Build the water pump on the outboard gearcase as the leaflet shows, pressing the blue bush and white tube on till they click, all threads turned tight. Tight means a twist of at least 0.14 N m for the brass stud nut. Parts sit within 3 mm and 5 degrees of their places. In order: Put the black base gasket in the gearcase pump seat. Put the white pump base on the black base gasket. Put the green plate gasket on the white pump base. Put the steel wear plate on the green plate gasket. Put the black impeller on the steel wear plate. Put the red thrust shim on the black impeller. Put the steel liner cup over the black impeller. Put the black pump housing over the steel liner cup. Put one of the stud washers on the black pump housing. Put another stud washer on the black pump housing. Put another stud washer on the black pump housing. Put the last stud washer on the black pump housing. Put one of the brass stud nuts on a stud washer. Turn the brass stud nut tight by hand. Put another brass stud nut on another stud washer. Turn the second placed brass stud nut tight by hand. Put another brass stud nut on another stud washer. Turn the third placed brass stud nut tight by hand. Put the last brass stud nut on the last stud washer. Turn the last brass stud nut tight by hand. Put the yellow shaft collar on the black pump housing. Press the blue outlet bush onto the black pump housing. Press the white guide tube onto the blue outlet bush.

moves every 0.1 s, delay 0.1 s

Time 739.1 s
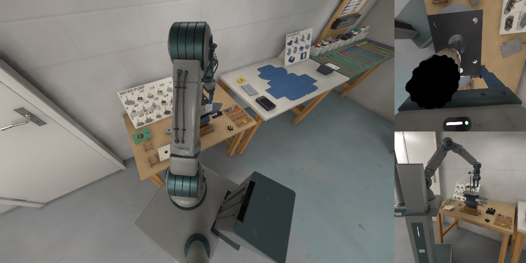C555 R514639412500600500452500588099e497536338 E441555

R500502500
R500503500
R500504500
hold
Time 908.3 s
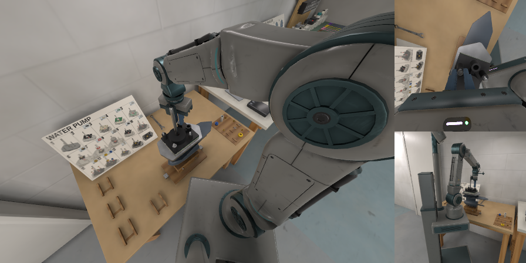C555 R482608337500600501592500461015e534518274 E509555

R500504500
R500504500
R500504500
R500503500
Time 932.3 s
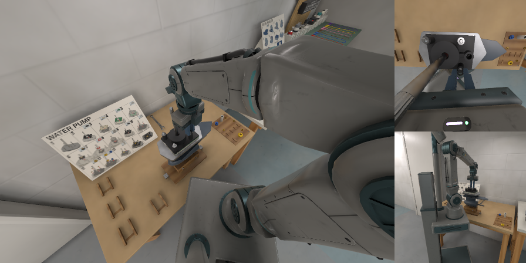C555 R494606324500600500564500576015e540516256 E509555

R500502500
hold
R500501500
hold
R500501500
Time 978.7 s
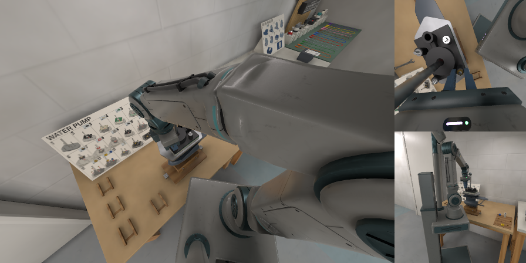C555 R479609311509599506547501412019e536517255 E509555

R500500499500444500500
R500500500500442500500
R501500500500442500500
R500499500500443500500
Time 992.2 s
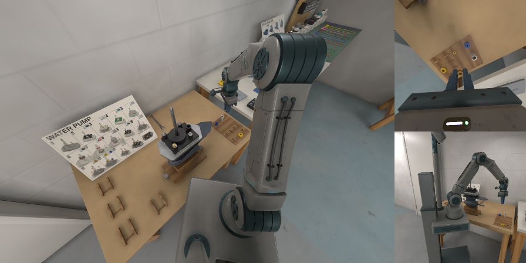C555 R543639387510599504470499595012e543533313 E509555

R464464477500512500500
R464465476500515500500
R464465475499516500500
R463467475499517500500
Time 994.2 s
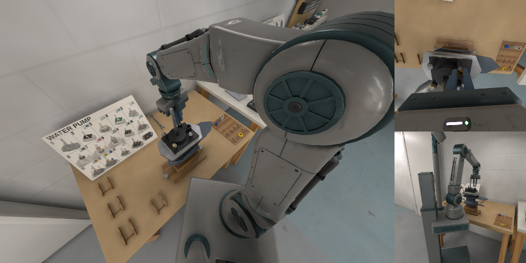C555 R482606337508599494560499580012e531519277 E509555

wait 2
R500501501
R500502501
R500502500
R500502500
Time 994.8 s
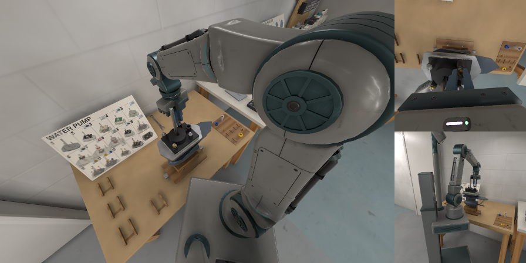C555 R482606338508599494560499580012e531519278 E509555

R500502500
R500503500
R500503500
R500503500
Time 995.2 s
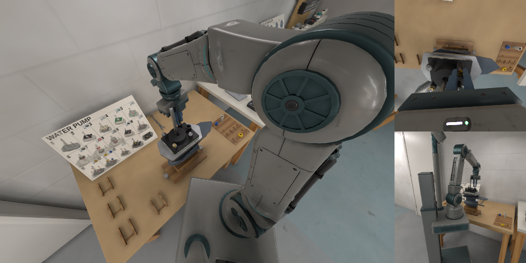C555 R482607338508599494560499580012e531519278 E509555

R500503500
hold
R501502500
hold
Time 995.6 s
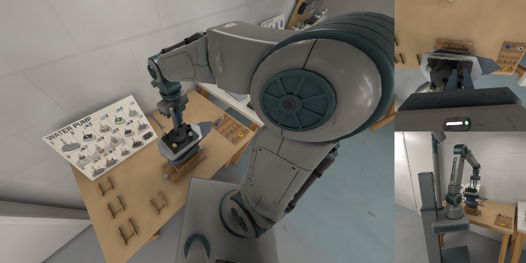C555 R482608338508599494560500580012e531519279 E509555

hold
R501501500499523499497
R501500500499546500497
R500500500500556500497
R500500500500557500497
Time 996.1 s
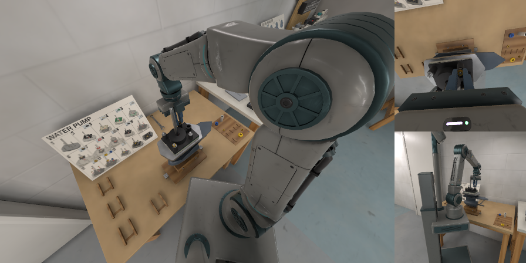C555 R482608337506599491582500557012e531519279 E509555

R500500500500557499497
R500500500500557499500
R500500500500556500500
R500500500500556500500
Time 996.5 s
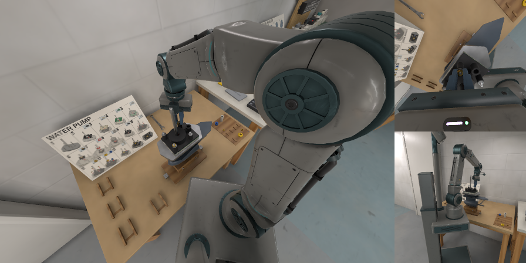C555 R482608338498599490598500478012e532519277 E509555

R500500500500556500500
R500500500500553500500
R500500500500534500500
R500500500500513500500
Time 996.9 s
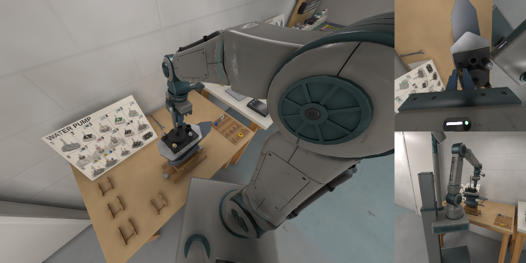C555 R482608338491599495552500415012e534518274 E509555

hold
hold
R500500500500476500507
R500500500500453500500
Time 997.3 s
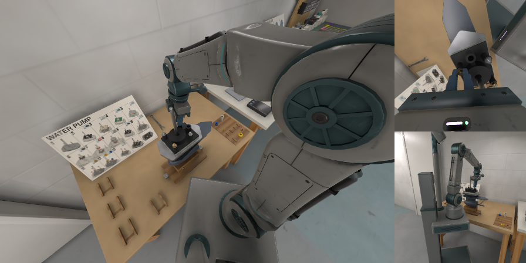C555 R482608337490599496542500409012e535518273 E509555

R500500500500443500500
R500500500500443500500
R500500500500443500500
R500500500500443500500
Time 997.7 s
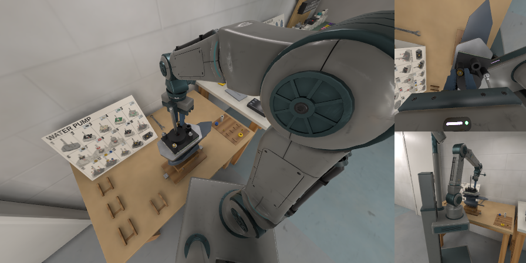C555 R482608337496599490592500461019e532518277 E509555

R501500500500442500500
R501500500500442500500
R500500500500443500500
R500500500500447500500
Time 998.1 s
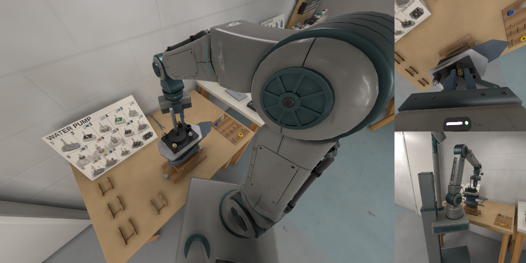C555 R482608337505599490590500543019e531519279 E509555

R500500500500466500500
R500500500500487500500
hold
R500500500500500500500
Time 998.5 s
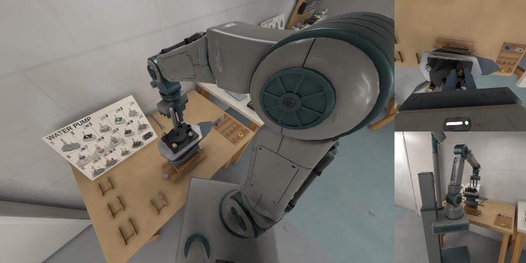C555 R482609338509599494558500582019e531519279 E509555

R501500500500504500490
R501500500500523500500
R500500499500545500500
R501500500500555500500
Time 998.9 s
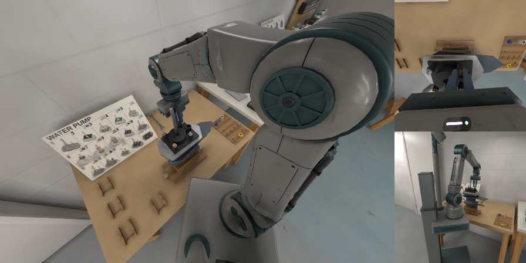C555 R482609337507599492574500567012e531519279 E509555

R501500500500557500500
R500500500500558499500
R500500500500558499500
R500500500500557500500
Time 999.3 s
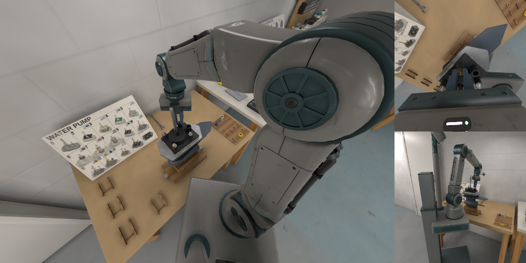C555 R482609337499599489599500490012e532519278 E509555

R500500500500555500500
R500500500500542500500
R500500500500528500500
R500500500500520500500
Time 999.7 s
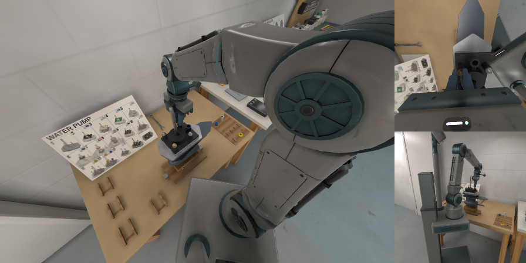C555 R482609337492599493570500429012e533518275 E509555

R500500500500519500500
R500500500500519500500
R500500500500517500500
R500500500500511500500
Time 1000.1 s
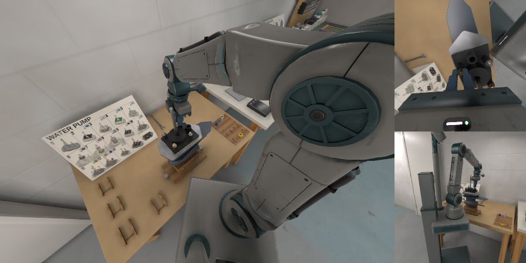C555 R482609337490599495548501412012e534518274 E509555

hold
hold
R500500500500476500510
R500500500500453500507
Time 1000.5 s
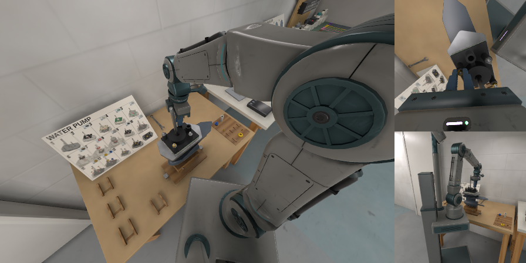C555 R482609337490599496545501410012e535518273 E509555

R500500500500443500500
R500500500500443500500
R500500500500443500500
R500500500500443500500e493503505
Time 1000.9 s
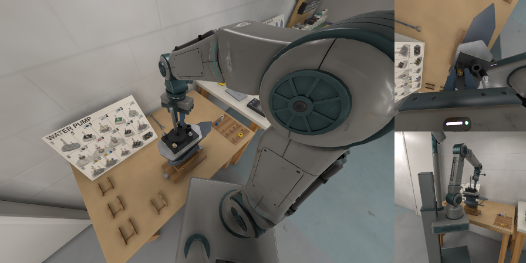C555 R482609337497599490596500471019e533518277 E509555

R501500499500442500500
R500500499500442500500
R501500501500443500500
R501500501500447500500
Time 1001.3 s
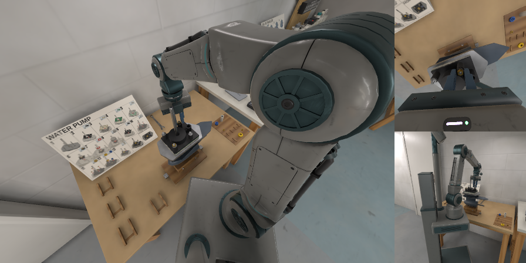C555 R482608337506599491585500552019e531519278 E509555

R500500500500466500500
R500500499500487500500
R500500500
hold
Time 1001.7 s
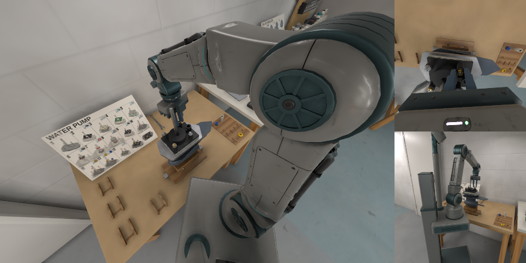C555 R482608337509599494558500582019e531519278 E509555

R500500500500504500490
R500500500500523500500
R500499500500544500500
R500499500500555500500
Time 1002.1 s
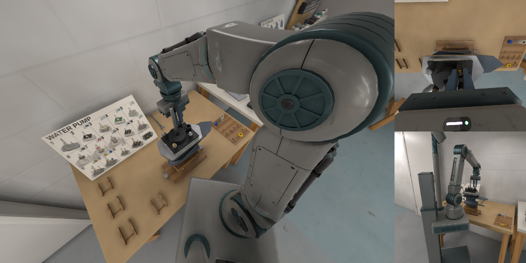C555 R482608337507599492574500567014e531519279 E509555

R500499500500557500495
R500499500500558500500
R500499500500558500500
R500499500500557500500
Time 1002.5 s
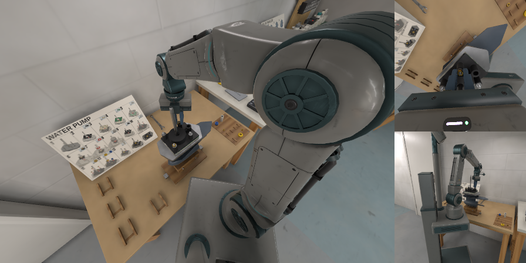C555 R482608337499599490599500490014e531519278 E509555

R500500500500557500500
R500500500500558500500
R500500500500554500500
R500499500500534500500
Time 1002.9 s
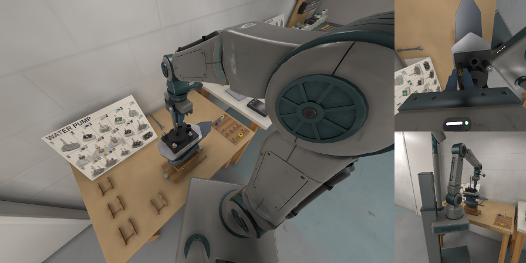C555 R482609337491599494559500420014e534518274 E509555

R501499500500513500500
hold
hold
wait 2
R500499500500477500510
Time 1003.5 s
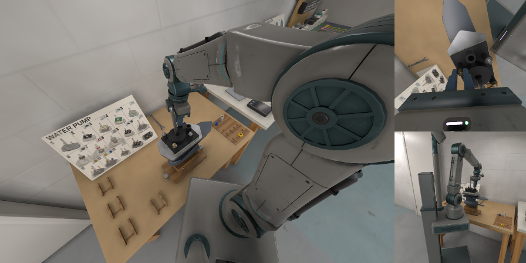C555 R482608337490599496542500409014e535518273 E509555

R500499500500453500505
R500500500500443500500
R500501500500443500500
R501500500500442500500
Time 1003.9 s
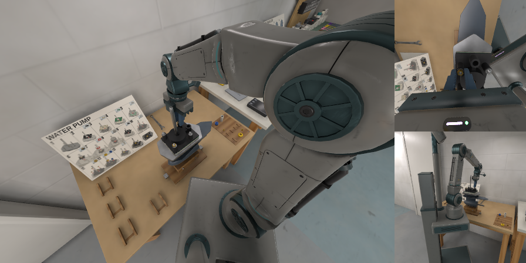C555 R482608337494599492582500443019e533518275 E509555

R500500500500442500500
R500500500500443500500
R500500500500443500500
R501500500500442500500
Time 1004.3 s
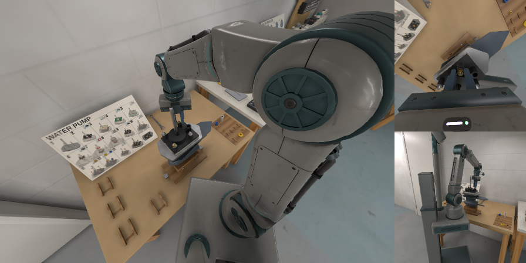C555 R482608337502599490597500523019e531519279 E509555

R501500500500446500500
R500500499500466500500
R500500500500487500500
hold
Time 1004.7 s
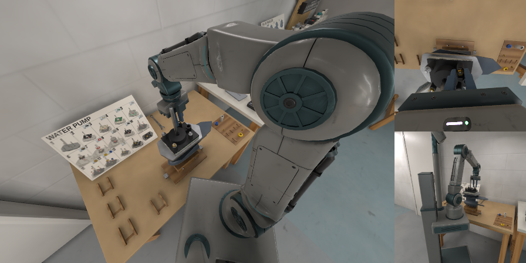C555 R482608337509599494559500581019e531519279 E509555

hold
R500500499500524500491
R500500499500547500500
R500500500500557500500
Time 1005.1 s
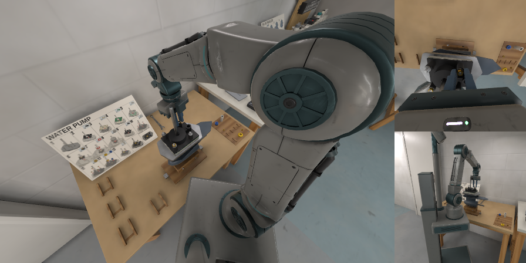C555 R482608337508599493567500574013e531519279 E509555

R500500500500557500500
R500500500500557500497
R500500500500558500497
R500500500500558499497
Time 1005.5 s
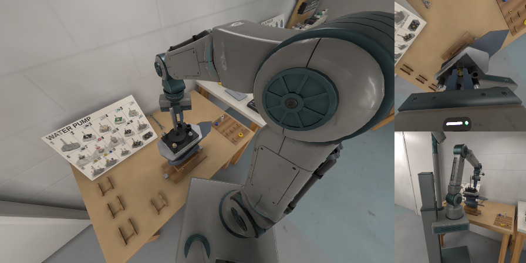C555 R482609337500599490600500501012e532519278 E509555

R501500500500555499497
R501500500500542500497
R501500500500528500497
R501500500500520500497
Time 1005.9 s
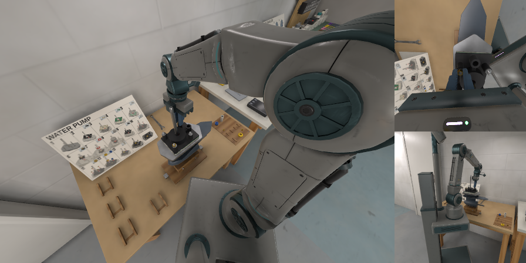C555 R482609337493599493573500432012e534518275 E509555

R501500500500518500497
R501500500500519500497
R501500500500518499500
R501500500500511499500
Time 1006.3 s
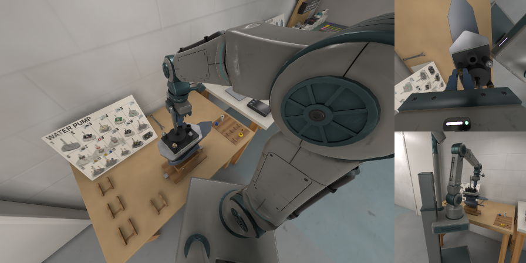C555 R482609337490599495550501414012e535518273 E509555

hold
hold
R501500500500476500507
R501500500500453500500
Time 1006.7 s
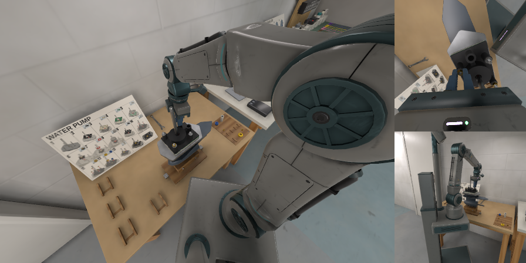C555 R482609337490599496542500409012e535518273 E509555

R500500500500443500500
R500499500500442500500
R500499500500442500500
R500500500500443500500e492502506
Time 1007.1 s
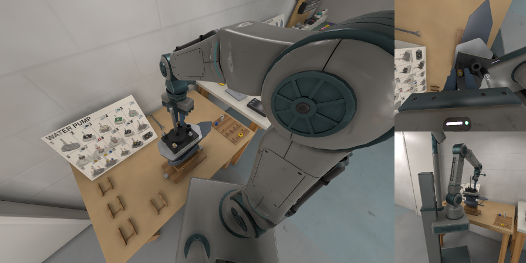C555 R482609337496599491592500461019e533518276 E509555

R500501500500443500500
R500500499500442500500
R501500500500442500500
R501500500500447500500
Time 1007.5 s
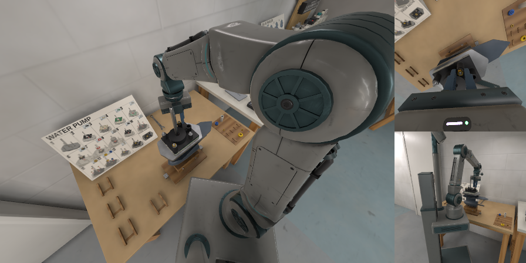C555 R482609337504599491590500543019e531519278 E509555

R500500500500466499500
hold
R500500500500498500500
hold
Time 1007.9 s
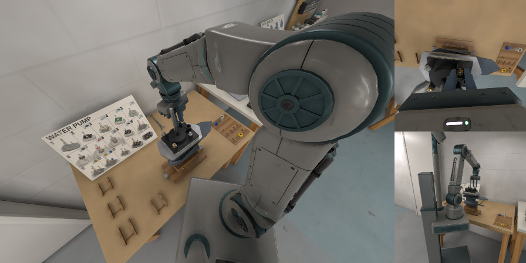C555 R482609337509599494558499582019e530519279 E509555

hold
R500500500500523500490
R500500500500547500500
R500500500500557500500
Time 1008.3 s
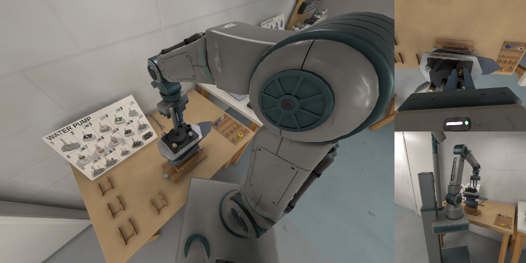C555 R482609337508599493567500575012e530519279 E509555

R500500500500557500500
R500500500500558500500
R500500500500558500500
R500500500500557500500
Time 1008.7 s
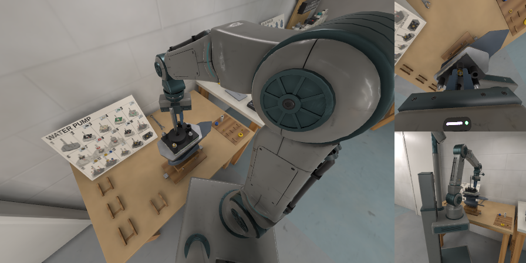C555 R482609337500599489600500500012e531519278 E509555

R500500500500557499500
R501500500500557499500
R501500500500554500500
R501500500500535500500
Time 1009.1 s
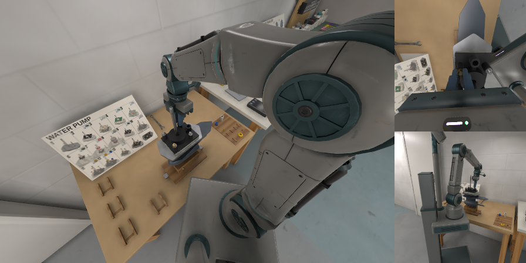C555 R482609337492599493567500426012e533518274 E509555

hold
hold
hold
R501500500500477500510
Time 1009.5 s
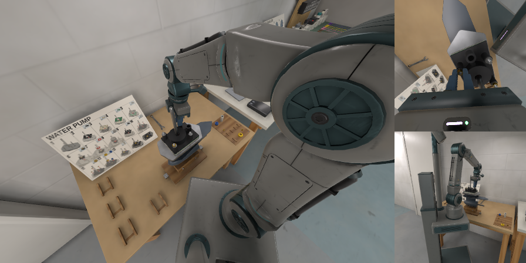C555 R482609337490599496542501409012e535518273 E509555

R501500500500453500507
R501500500500443499500
R500499500500442499500
R500500500500442500500
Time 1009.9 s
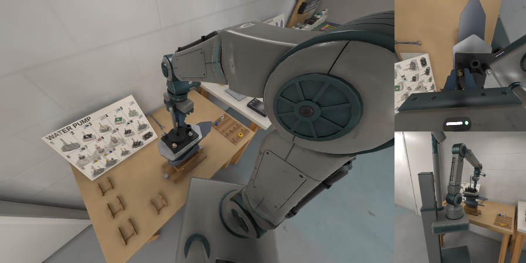C555 R482609337494599492582500443019e533518275 E509555

R500500500500443500500
R500500500500443500500
R500500499500442500500
R500500500500442500500
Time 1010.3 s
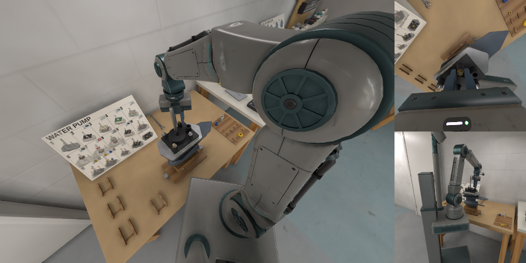C555 R482609337503599490597500523019e531519278 E509555

R501500500500447500500
R500500500500466500500
R500500500500487500500
hold
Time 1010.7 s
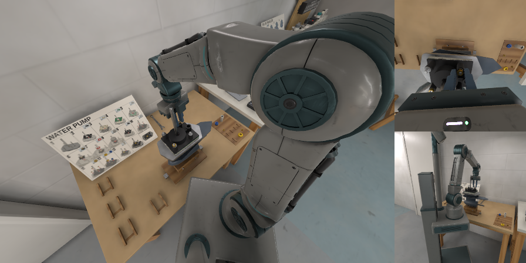C555 R482609337509599494559500581019e531519279 E509555

hold
R500500500500523500490
R500500500500547500500
R500500500500557500500
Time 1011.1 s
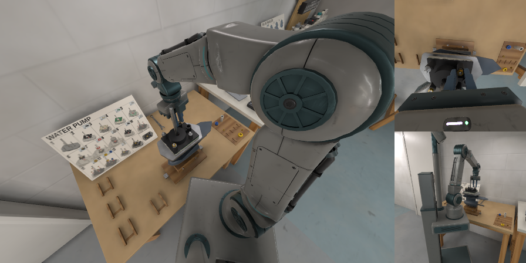C555 R482609337508599493567500574019e531519279 E509555

R500500500500557500500
R500500500500557500500
R501500500500558500500
R500500500500558500500
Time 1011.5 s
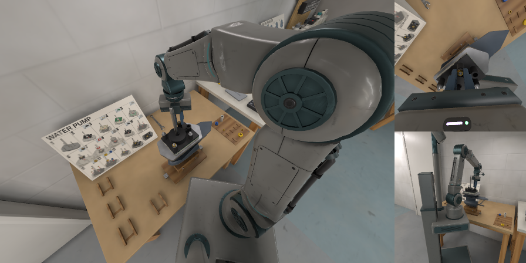C555 R482609337500599490600500501012e531519278 E509555

R500500500500557500500
R500500500500557500497
R500500500500554500497
R500500500500534500497
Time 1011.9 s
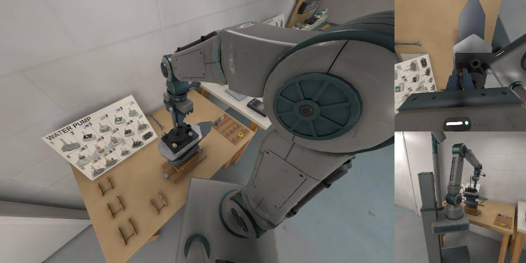C555 R482609337492599493567500426012e534518275 E509555

R500500500500513500497
R500500500500502500497
R500500500500500500497
R500500500500500500497
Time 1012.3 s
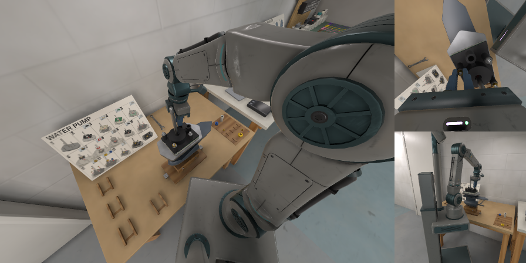C555 R482609337490599496542500409012e534518273 E509555

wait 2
R500500500500476500507
R500500500500453500500
R500500500500443500500
R500499500500443500500
